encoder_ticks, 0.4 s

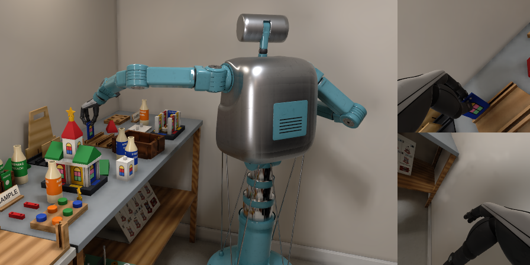R joints -44 34 23 143 31 -64 16, 249 -350 0, -9 0 -100, 100 0 -9, 96, tips 15 -12 123, 21 106 124, 4 106 125. L joints 102 70 -117 69 64 -44 61, 544 624 98, 3 3 -100, -73 -69 -5, 0, tips 15 -38 124, 21 -53 125, 4 -53 125. Torso joints 320. Base. Camera -1279 1075 664, 82 -48 -31, -49 -87 4
1543,2430,2314,3680,2398,1322,2230,96,15,-12,123,21,106,124,4,106,125,3209,2844,714,2834,2772,1548,2745,0,15,-38,124,21,-53,125,4,-53,125,320,0,0,2048

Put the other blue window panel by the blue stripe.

1543,2430,2314,3680,2398,1322,2230,96,15,-12,123,21,106,124,4,106,125,3224,2851,723,2843,2775,1528,2730,0,16,-47,121,20,-46,123,4,-49,123,320,0,0,2048
